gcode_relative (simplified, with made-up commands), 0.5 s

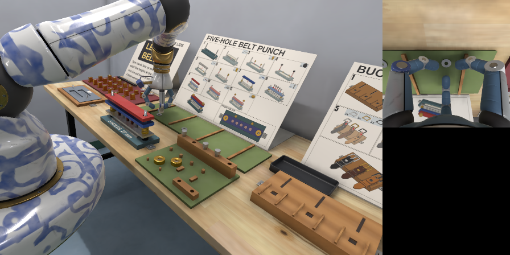R 560 225 30, 0 1 -100, 50 86 0, 33, tips 0 -24 132, 23 14 133, -20 11 132. Base. Camera 29 -448 386, 66 61 -44, 71 -69 10

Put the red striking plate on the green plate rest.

G91 G1 X-0.4 Y-6.8 Z22.3 A0.0 B0.0 C0.0 S31.3
M100 (index) -0.9 -0.9 -0.2
